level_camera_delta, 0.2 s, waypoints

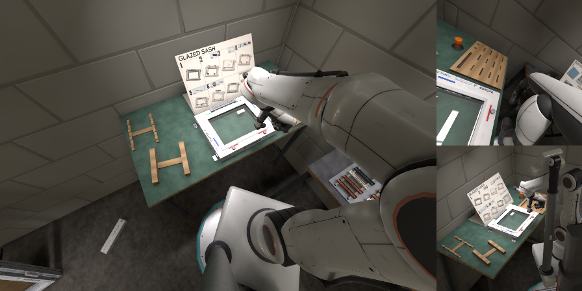R 223 568 410, -5 100 0, 97 5 25, 22, tips 24 37 155, 24 98 157, 9 62 105, -14 57 94, -30 56 84. Base. Camera 698, 0 87 49, 100 0 0

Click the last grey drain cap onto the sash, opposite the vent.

R506454487499500500503t500496502i500502501m500500500r500500499l500500500 B500500500
